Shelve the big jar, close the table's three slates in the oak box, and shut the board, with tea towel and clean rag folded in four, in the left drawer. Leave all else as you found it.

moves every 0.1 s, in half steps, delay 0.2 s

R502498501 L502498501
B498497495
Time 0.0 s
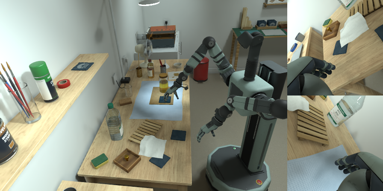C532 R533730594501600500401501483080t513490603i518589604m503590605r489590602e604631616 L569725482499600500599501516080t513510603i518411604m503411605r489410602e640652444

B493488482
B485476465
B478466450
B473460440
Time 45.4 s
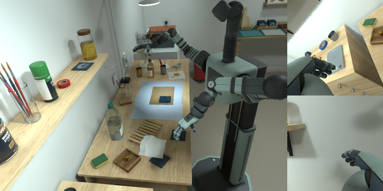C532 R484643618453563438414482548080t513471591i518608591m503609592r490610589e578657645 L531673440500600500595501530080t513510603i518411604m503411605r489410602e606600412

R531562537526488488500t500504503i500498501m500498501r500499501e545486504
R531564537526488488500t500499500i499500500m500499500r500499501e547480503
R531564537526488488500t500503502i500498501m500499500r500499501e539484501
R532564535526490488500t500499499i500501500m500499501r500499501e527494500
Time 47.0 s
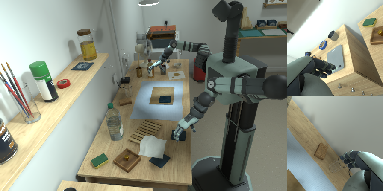C532 R510701652498600496400499504080t513476595i518603595m503605595r490605593e601652645 L531673440500600500595501530080t513510603i518411604m503411605r489410602e606601412

Rt500509505i500494503m500497501
hold
R501498498500500500500t500495497i500504498m500501500
R501498498 B501501499
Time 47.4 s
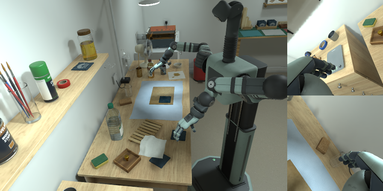C532 R512704654500600500400500503080t513482599i517598598m503602596r490605593e602652645 L531673440500600500595501530080t513510603i518411604m503411605r489410602e606601412

B505508493
B513520481
B521532468
B527540460
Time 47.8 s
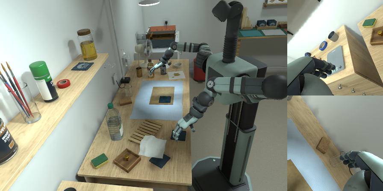C532 R514704654500600499400500506080t513475595i518603595m503604596r490605593e603652641 L528673439499600499596501528080t513510603i518411604m503411605r489410602e602601408

B528542459
R498498495 B525538464
B518528474
B509514486
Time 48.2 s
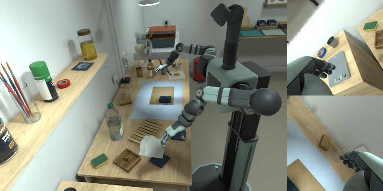C532 R523703642500600500402500517080t513475595i518604595m503604596r490605593e611652622 L511674427500600501599500517080t513510603i518411604m503411605r489410602e582601390

hold
hold
hold
hold
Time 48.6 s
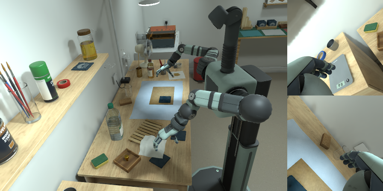C532 R525704642500600499402500520080t513475595i518604595m503604596r490605593e612652618 L508673428499600500599501514080t513510603i518411604m503411605r489410602e578600388

hold
hold
hold
hold
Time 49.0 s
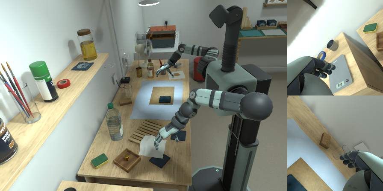C532 R525703641500600500402500520080t513475595i518604595m503604596r490605593e612652618 L508674427500600500599500514080t513510603i518411604m503411605r489410602e578601387

hold
hold
R502504496 L502506496
R500516496e499518502 L500518496e500518500
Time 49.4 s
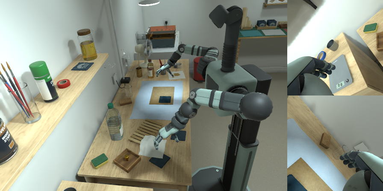C532 R525704642500600499402500520080t513475595i518604595m503604596r490605593e612652618 L508673428499600500599501514080t513510603i518411604m503411605r489410602e578601388

R501530498e500536500 L502534496e502536501
R503542499e500546500 L503544499e500546500
R503550499e500546500 L504552500e496546498
R503550499e500544500 L503550499e496544498
